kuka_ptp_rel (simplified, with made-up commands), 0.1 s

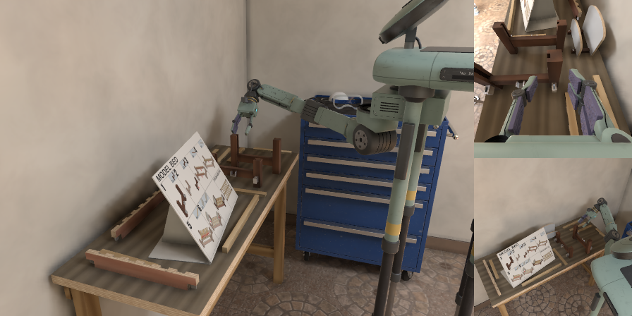R joints 38 90 -68 30 -61 111 -94, 849 -107 162, -11 73 -67, 99 15 0, 54. Torso joints 619. Base. Camera -53 1269 660, 52 -77 -36, -83 -55 -2

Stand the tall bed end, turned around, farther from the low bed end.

PTP_REL {A1 -0.62, A2 0.05, A3 -0.01, A4 -0.61, A5 0.02, A6 0.28, A7 -0.51}
